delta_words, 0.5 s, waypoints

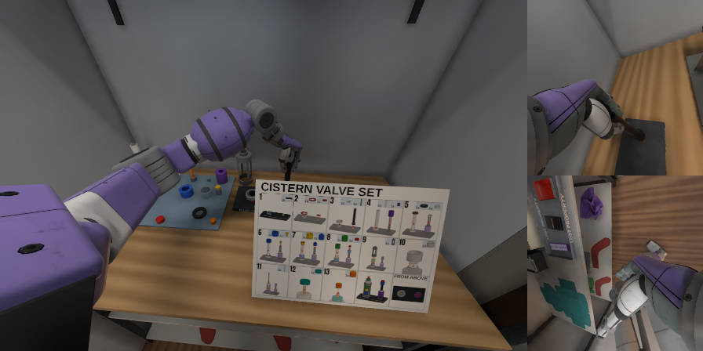R 121 662 -101, -75 12 65, 22 97 6, 96, tips 15 -12 123, 21 106 124, 4 106 125, -13 107 122. L 86 349 498, 0 100 0, -85 0 -53, 12, tips 16 -32 124, 24 -58 126, 7 -60 125, -10 -40 59. Base. Head 35 37. Camera 1338, 0 61 79, 100 0 0

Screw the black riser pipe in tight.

R right 0t500500500i500500500m500500500r500500500 L right 0 cw 42 close 11t502477491i497512495m499511495r500499497 B500500500
